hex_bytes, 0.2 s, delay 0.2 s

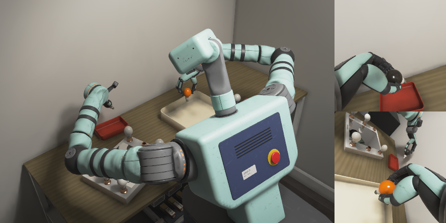R 54 815 1254, 0 100 0, -99 0 -16, 28, tips 13 19 104, 18 60 105, 3 59 105. L -291 841 1226, 37 84 40, 74 0 -67, 29, tips 13 -18 104, 18 -60 106, 3 -59 105. Base. Camera 995, -2 59 81, 100 4 0

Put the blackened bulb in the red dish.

800800800800800800D558008008008008008008008008007257F89B2800800800D46800800800800800800800800800800800800
